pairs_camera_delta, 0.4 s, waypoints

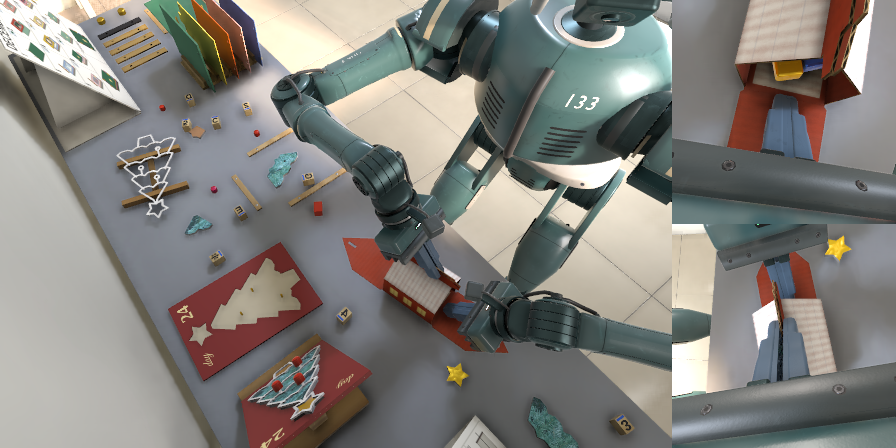R 164 76 764, 50 72 48, -64 68 -36, 2. L 209 156 822, -45 8 89, 62 -69 37, 0. Base. Camera 816, -6 -50 -86

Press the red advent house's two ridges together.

R: position x=-1 y=+1 z=+0 grip=-2 | L: position x=+2 y=+4 z=+8 rotation rx=-0.1 ry=+1.0 rz=-0.5 grip=+2 | base forward=+0 left=+0 turn_left=+0.0
